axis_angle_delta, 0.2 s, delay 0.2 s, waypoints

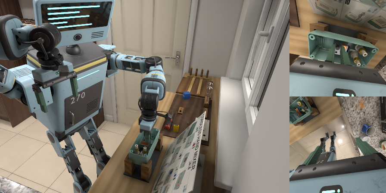R 329 -281 417, 0 0 -100, 0 -100 0, 110. L 508 2 129, 0 1 -100, 24 -97 -1, 17. Base. Camera 870 -595 760, -47 73 -50, 83 55 2

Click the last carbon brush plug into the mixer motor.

right position: 0.0 0.0 -0.1
left position: -0.5 4.4 4.0; rotation: -0.27 0.92 0.27 0.1; gripper: 2.8
base: 0.0 0.0 0.0
